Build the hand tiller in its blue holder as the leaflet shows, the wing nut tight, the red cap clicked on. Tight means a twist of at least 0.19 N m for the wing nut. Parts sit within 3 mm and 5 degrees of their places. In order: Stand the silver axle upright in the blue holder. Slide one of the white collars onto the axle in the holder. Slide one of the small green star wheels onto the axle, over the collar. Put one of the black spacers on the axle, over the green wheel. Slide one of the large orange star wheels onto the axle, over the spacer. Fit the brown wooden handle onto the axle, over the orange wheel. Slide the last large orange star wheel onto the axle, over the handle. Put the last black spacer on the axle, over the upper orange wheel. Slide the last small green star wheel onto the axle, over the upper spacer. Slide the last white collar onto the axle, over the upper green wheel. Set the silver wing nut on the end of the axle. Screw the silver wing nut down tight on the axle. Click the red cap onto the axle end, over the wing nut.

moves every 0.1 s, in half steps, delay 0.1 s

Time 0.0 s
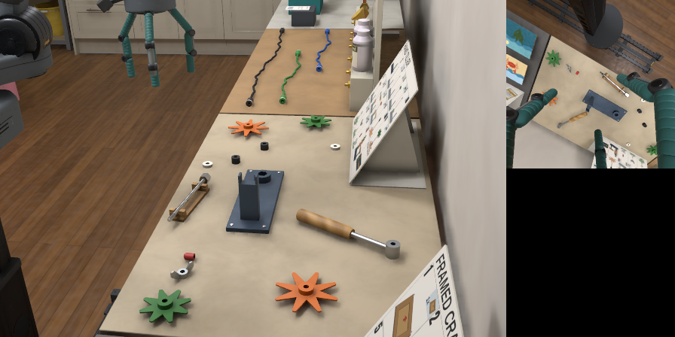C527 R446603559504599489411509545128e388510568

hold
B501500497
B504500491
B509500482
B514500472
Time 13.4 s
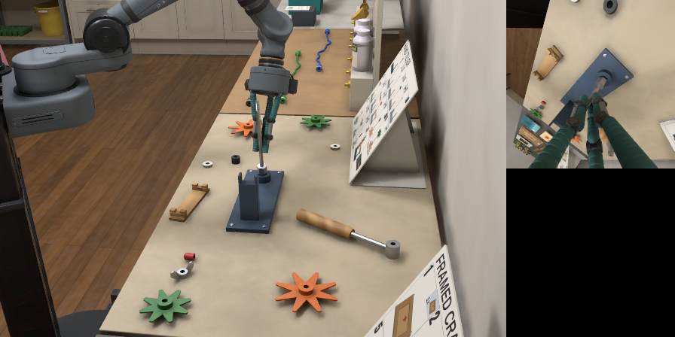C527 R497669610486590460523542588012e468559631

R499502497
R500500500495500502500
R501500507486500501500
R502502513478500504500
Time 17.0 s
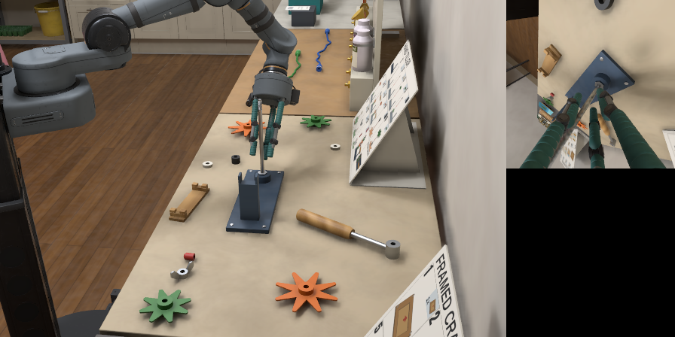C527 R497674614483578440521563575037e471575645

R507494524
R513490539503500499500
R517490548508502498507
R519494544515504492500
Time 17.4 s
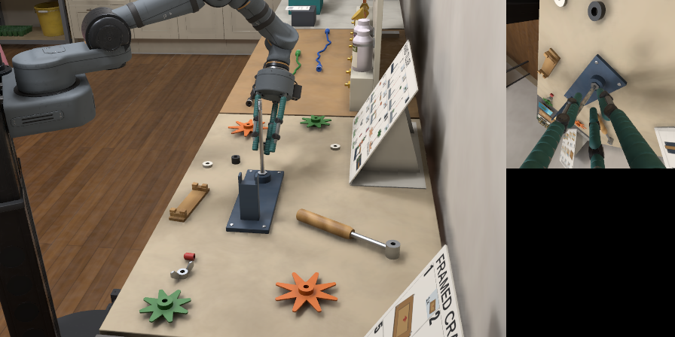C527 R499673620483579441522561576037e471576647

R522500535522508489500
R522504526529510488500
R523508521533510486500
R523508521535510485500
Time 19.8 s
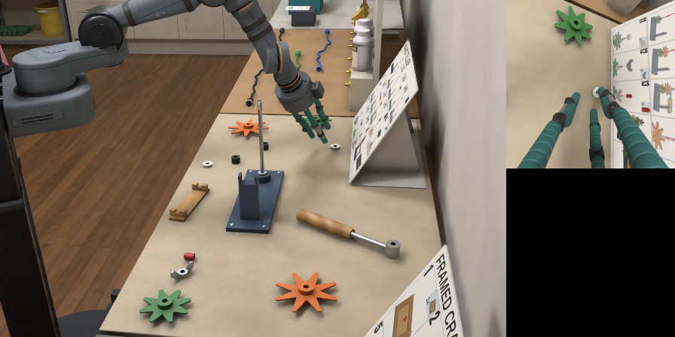C527 R539681659544584532565445553044e471572632

R525502516523508474500
R519500515519508478500
R515500510513506484500
R508500507507504490500
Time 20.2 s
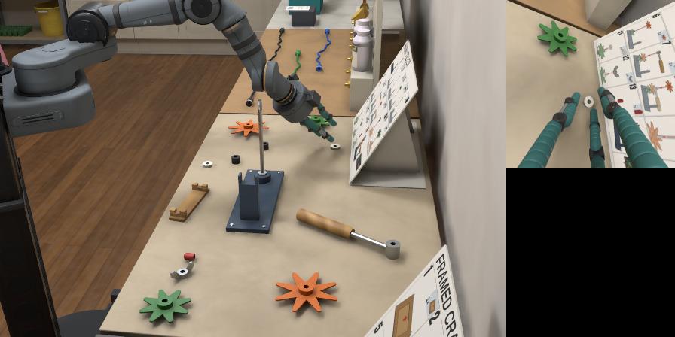C527 R543682662559569541557428540044e465583633

hold
hold
R500500500
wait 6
R505504498
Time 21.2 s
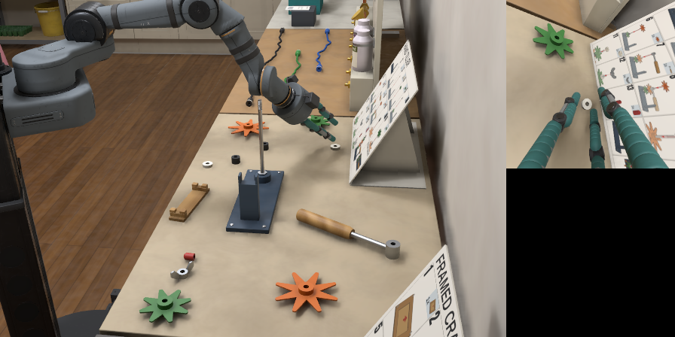C527 R544682662561567542555426538044e463585633

R511510497
R518520496
R522524496
R520526497
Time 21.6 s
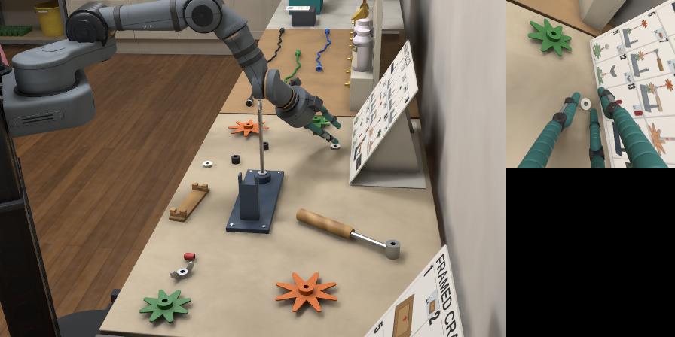C527 R547685662561567542556426538044e465588633

R512524499
R504518500
R500510500
R500504500
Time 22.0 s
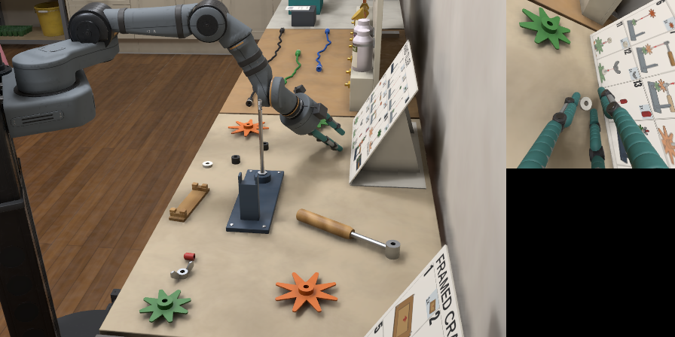C527 R549689661561567542555426538044e467593632

hold
hold
R500502500500500500486
hold
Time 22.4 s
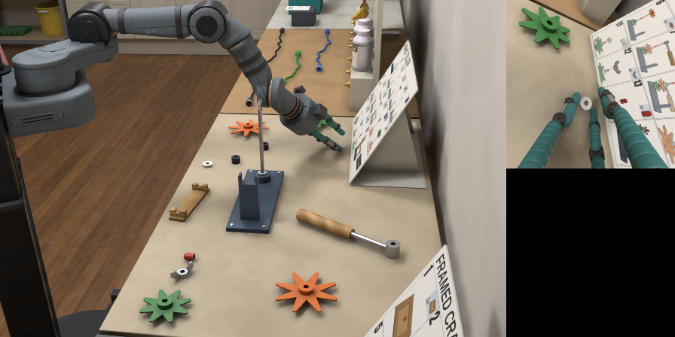C527 R549689661561567542555426538043e467594632

hold
hold
hold
hold
R500490500
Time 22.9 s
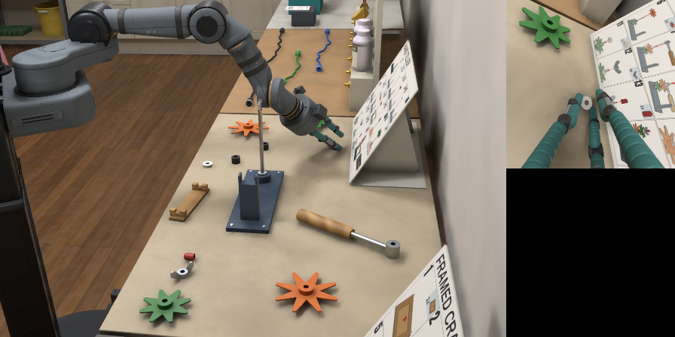C527 R549690661561567542555426538032e467594632

R498476499
R493456492500498500500
R486438483500496500500
R476426469500494500500e490422472
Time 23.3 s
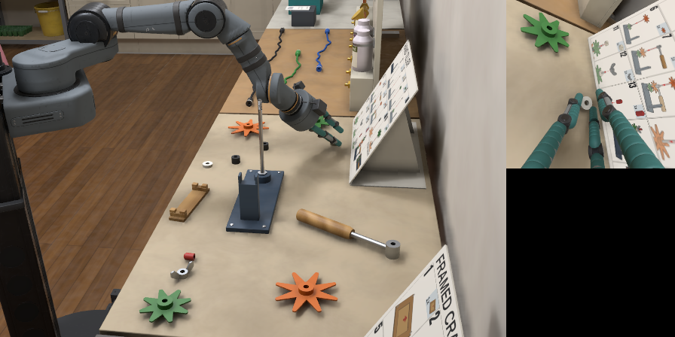C527 R548685661561567542555426538032e466589632

R465420459499492502500e482412465
R460418449499492502500e477414458
R457418449502492501500e477416454
R455418448502490501500e471420453
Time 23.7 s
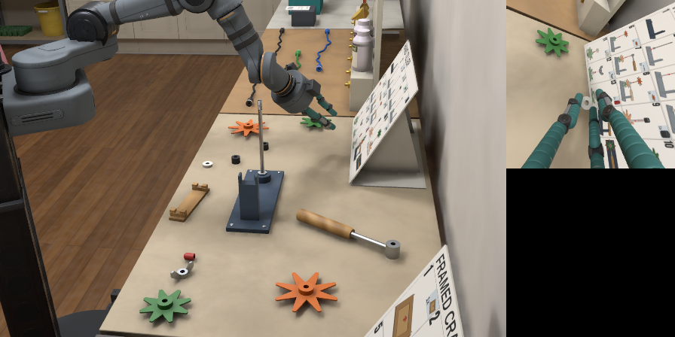C527 R542668652560567544553426541032e462572625

R456416447502490501500
R456418447501490503500
R455418448501490503500
R454424446502490501500
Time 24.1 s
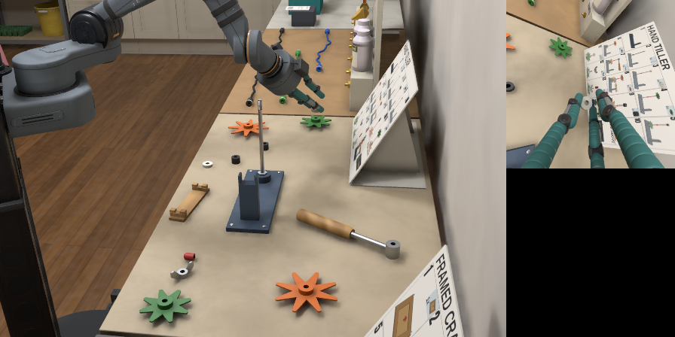C527 R532650641557567548551426543032e454555616

R451432439502490501500
R443448433502490501500
R438464426501490503500
R435474422502490501500
